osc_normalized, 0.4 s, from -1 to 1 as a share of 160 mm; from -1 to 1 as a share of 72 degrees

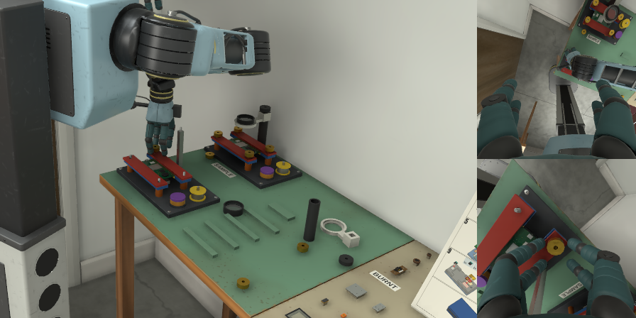R 409 22 68, 0 0 -100, 92 39 0, 32, tips 19 -24 131, 19 24 131, -19 24 131, -19 -23 131. L 397 108 438, 0 0 -100, 0 -100 0, 112, tips 19 66 131, 19 -66 131, -19 -66 131, -19 66 131. Base. Camera -737 -825 759, 79 42 -45, 50 -86 8

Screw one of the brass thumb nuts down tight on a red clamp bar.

[0.032, 0.012, -0.005, 0.001, 0.000, 0.220, 0.64, 0.002, 0.000, 0.001, 0.000, -0.001, 0.000, 0.000, -0.001, 0.000, 0.000, 0.000, 0.000, 0.000, 0.000, 0.000, 0.000, 0.000, 0.000, -1.00, 0.000, 0.000, 0.000, 0.000, 0.000, 0.000, 0.000, 0.000, 0.000, 0.000, 0.000, 0.000, 0.000, 0.000, 0.000]
